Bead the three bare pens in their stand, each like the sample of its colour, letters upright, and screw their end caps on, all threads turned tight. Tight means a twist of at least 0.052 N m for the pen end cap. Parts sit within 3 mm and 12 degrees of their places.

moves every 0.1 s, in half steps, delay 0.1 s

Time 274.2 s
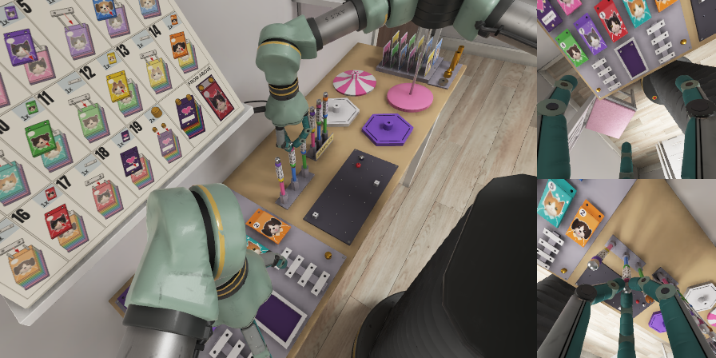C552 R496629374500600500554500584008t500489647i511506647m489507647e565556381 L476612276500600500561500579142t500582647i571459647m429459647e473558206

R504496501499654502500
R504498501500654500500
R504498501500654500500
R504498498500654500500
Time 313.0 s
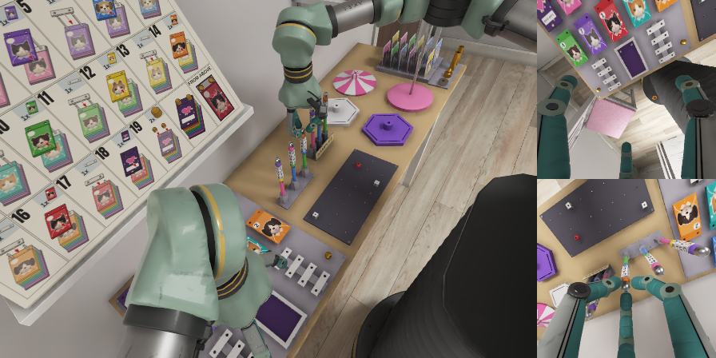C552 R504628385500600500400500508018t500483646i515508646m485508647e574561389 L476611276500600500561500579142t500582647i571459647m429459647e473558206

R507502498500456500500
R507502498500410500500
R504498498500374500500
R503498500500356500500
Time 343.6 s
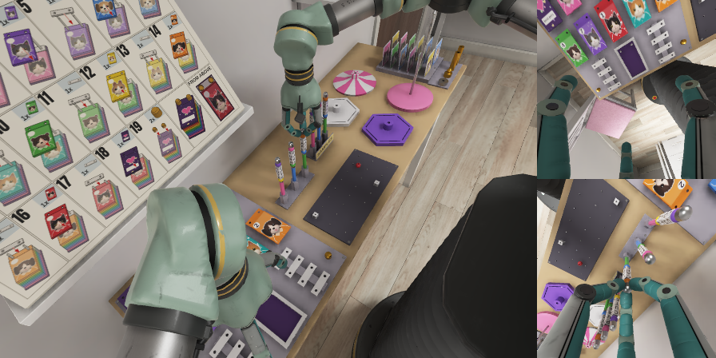C552 R504629385500600500420500560008t500489646i511506646m489506646e573553387 L476611276500600500561500579142t500582647i571459647m429459647e473558206

R504498498500640500500
R504498498500646500500
R506498500500650500500
R504498501500650500500
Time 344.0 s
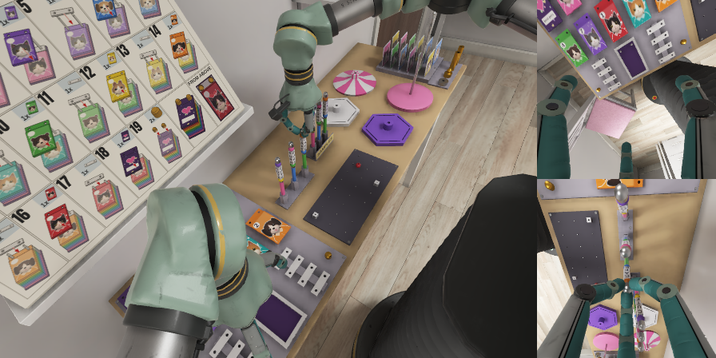C552 R504629385501600500475500597008t500489646i511506646m490506646e573554387 L476611276500600500561500579142t500582647i571459647m429459647e473558206

R503498500502650501500
R503498500502650501500
R503498500502650501500
R504498501500650500500
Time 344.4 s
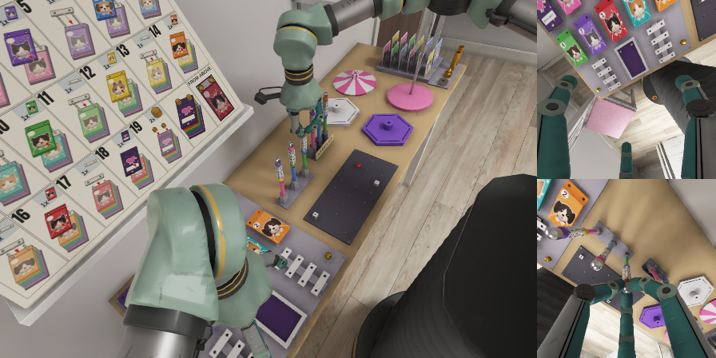C552 R504629385501600500543500590008t500489646i511506646m490506646e574555387 L476611276500600500561500579142t500582647i571459647m429459647e473558206

R503496500500650500500
R503496500500650500500
R503498500500650500500
R503498500502650501500
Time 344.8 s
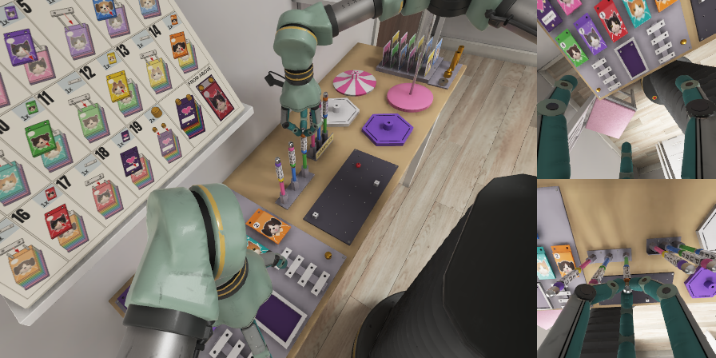C552 R504629385500600500595500532008t500489646i511506646m490506646e574556387 L476611276500600500561500579142t500582647i571459647m429459647e473558206

R504498498502650501500
R504498498500650500500
R504496498500650500500
R503496500500650500500e493506496
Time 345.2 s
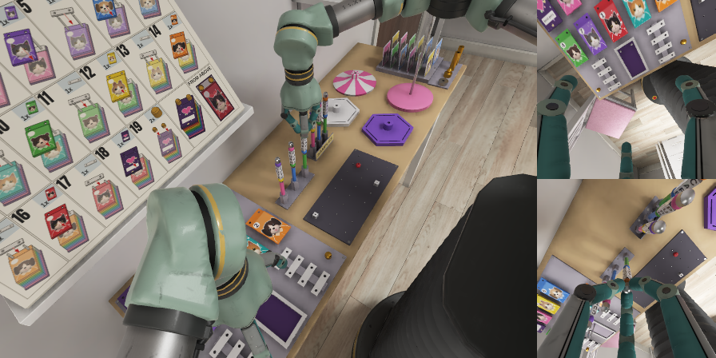C552 R504629385500600500584500446008t500489646i511506646m490506646e574557388 L476611276500600500561500579142t500582647i571459647m429459647e473558206

R503496500500650500500
R503498500500650500500
R503498500500650500500
R503498500500650500500
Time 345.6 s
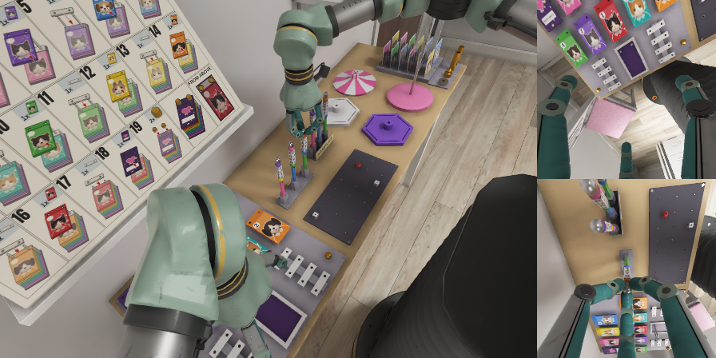C552 R504629385500600500520500402008t500489646i511506646m490506646e574557388 L476612276500600500561500579142t500582647i571459647m429459647e473558206

R503496500500650500500
R504496498500650500500
R504498498500642500500m508494495
R504498498500606500500t500506497i490498495m505494496
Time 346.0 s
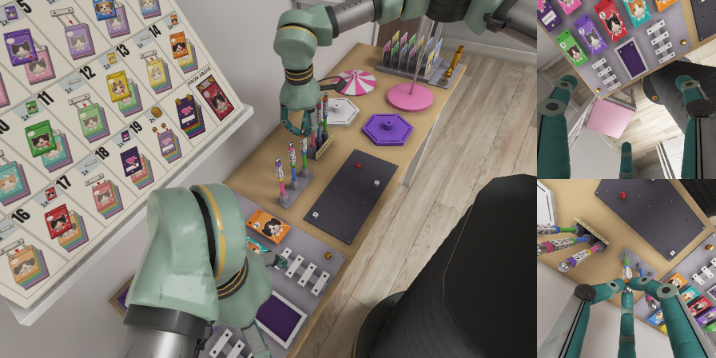C552 R504629385500600500444500417008t500489646i512505646m490508646e574559389 L476611276500600500561500579142t500582647i571459647m429459647e473558206

Rt500504498i491500496m503493497
Ri491502497
Rm504492497
Rt500505498
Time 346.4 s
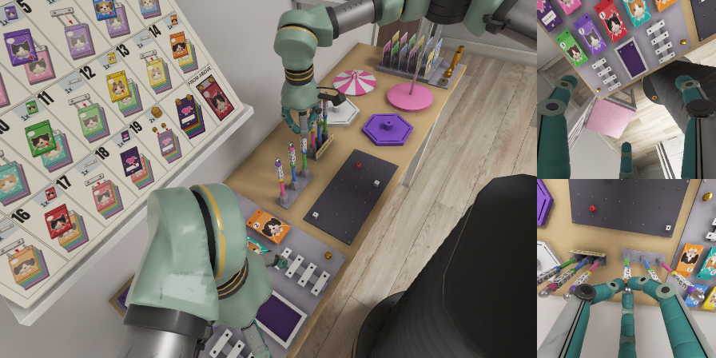C552 R504629385500600500413500450008t500489646i511504646m490508646e574560389 L476611276500600500561500579142t500582647i571459647m429459647e473558206

Rt500506497i490501496m506491496
Rt500505498i493500497m505493497
Rt500502499i497500499m502498499
Rt500499500i501500500m499500500
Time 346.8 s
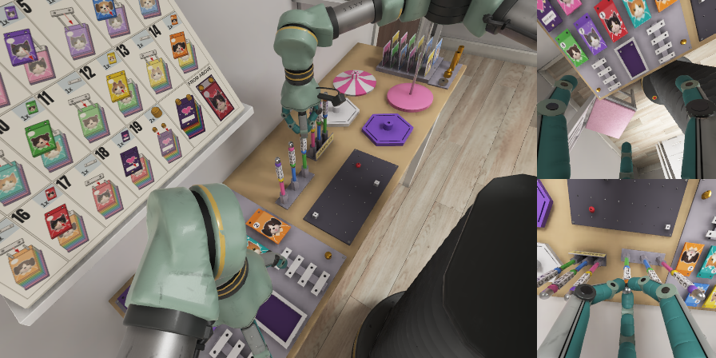C552 R504629385500600500413500451008t500489646i511504646m489508646e574560389 L476611276500600500561500579142t500582647i571459647m429459647e473558206

Rt500498500i502501500m498501500
Rt500496500i503502500m497501500
Ri502503500m497501500
Ri502502500m499501500
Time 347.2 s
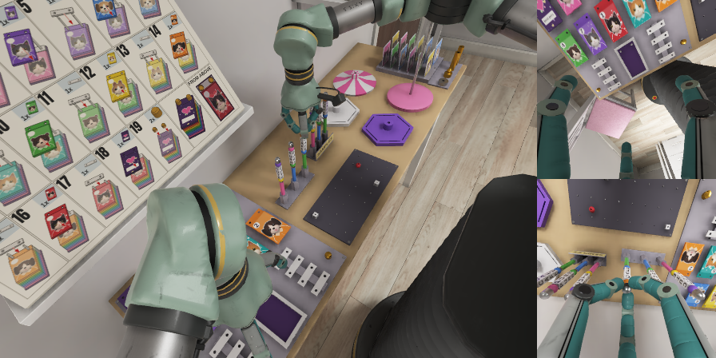C552 R504629385500600500413500451013t500486646i513505646m488509646e574560389 L476611276500600500561500579142t500582647i571459647m429459647e473558206

Rt500498500i501502500m499500500
R503496500500496500500m499499500
R503496500500476500500i500502500
R503496500500452500500t500499500i500502501m499499500
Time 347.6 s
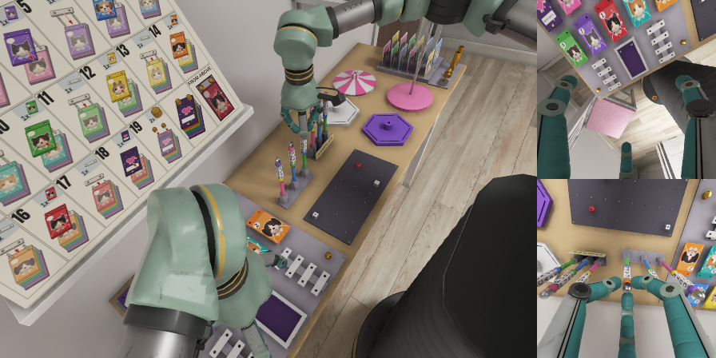C552 R504629385500600500413500451017t500483646i515507646m486510646e574560389 L476611276500600500561500579142t500582647i571459647m429459647e473558206

R503498500502432501500m499500500
R504498498502426501500
R504498498500444500500
R503498500500466500500
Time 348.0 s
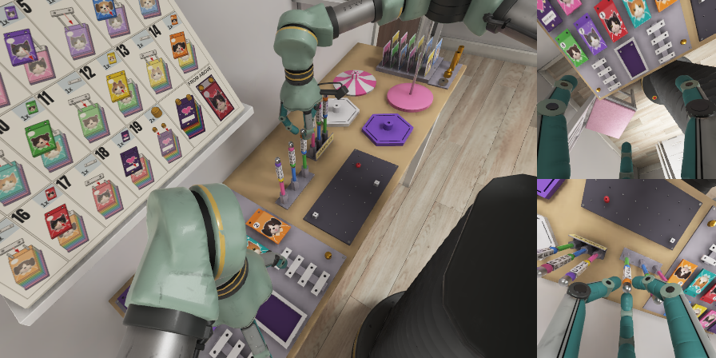C552 R504629385500600500434500425019t500482646i515509647m485509646e574559389 L476611276500600500561500579142t500582647i571459647m429459647e473558206

hold
R503498500
hold
hold
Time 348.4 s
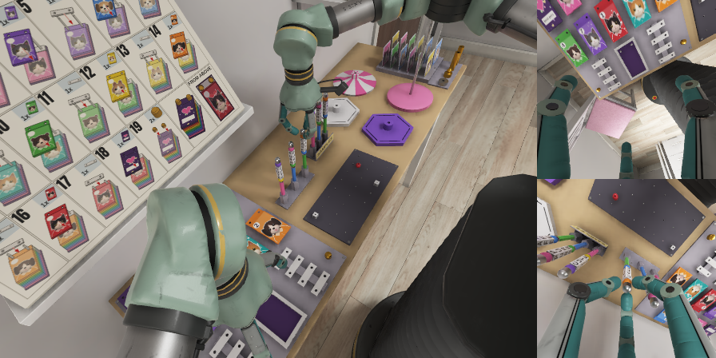C552 R504629385500600500442500419019t500482646i515509647m485509646e574559389 L476611276500600500561500579142t500582647i571459647m429459647e473558206

Rt500504500i496497500m503498500
Rt500505500i495497500m504497500
Ri495497500
Rt500505500i495497499m504497500
Rt500501500i498499499m501500500
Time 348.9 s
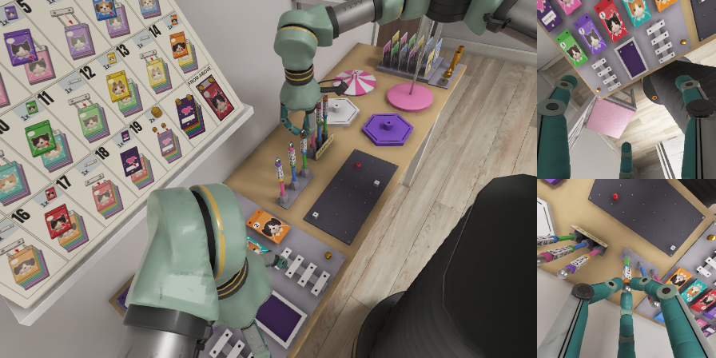C552 R504629385500600500442500419011t500487647i512507647m488507647e574559389 L476611276500600500561500579142t500582647i571459647m429459647e473558206

Rt500505498i493496496m507496496
Rt500509494i487492491m514492491
Rt500513493i483490489m517490489
R503498500500502500500t500512493
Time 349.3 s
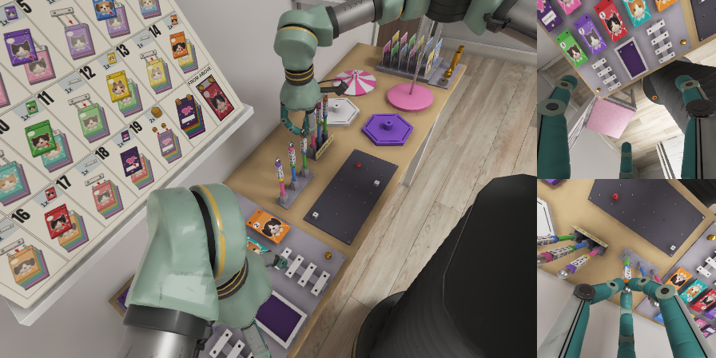C552 R504629385500600500442500419008t500488646i510505646m489506646e574559389 L476611276500600500561500579142t500582647i571459647m429459647e473558206

R503496500500516500500i484492490
R504496498500530500500
R504496498500542500500
R504498498500546500500
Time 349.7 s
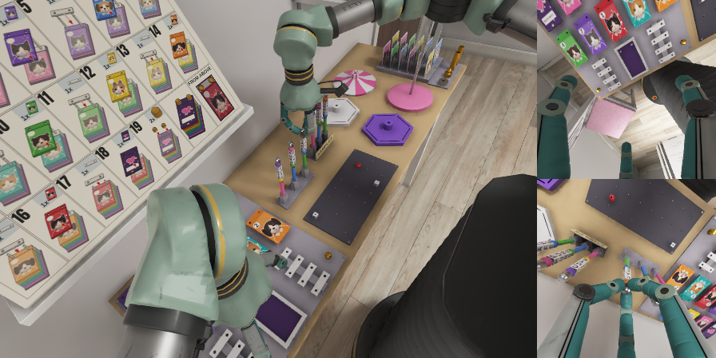C552 R504629385500600500435500424007t500489646i510505646m489506646e574559389 L476611276500600500561500579142t500582647i571459647m429459647e473558206

R503498500500548500500
R503498500500548500500
R503498500500550500500i483494491
R503498500500550500500
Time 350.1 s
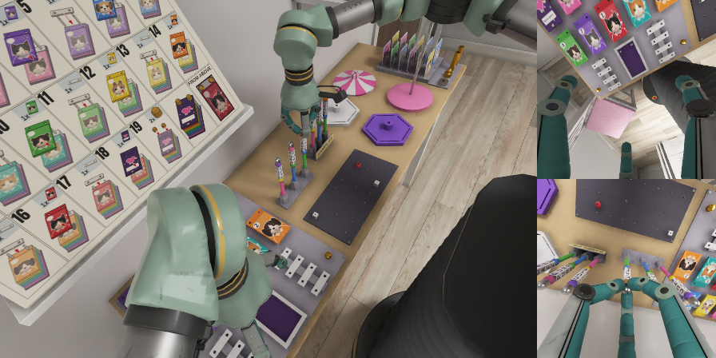C552 R504629385501600500418501443007t500489646i510504646m490507646e574559389 L476611276500600500561500579142t500582647i571459647m429459647e473558206

R503498500500550500500
R503498500500548500500i482496490m514488490
R503498500502548501500
R503498500502548501500
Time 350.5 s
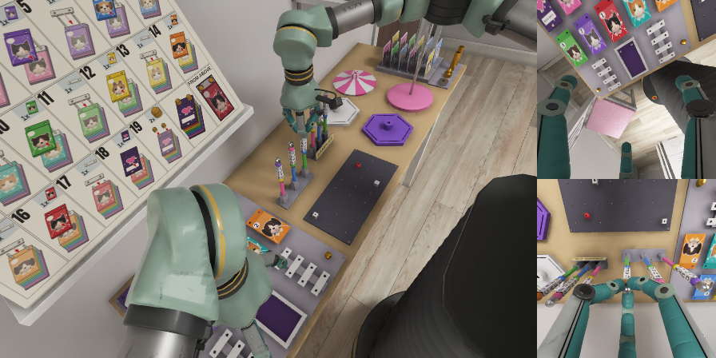C552 R504629385501600500406501466007t500489645i511503646m491508646e574560389 L476611276500600500561500579142t500582647i571459647m429459647e473558206

R503498500502550501500i481497490m513486490
R503498500499548502500
R503498500499536502500i480498490
hold
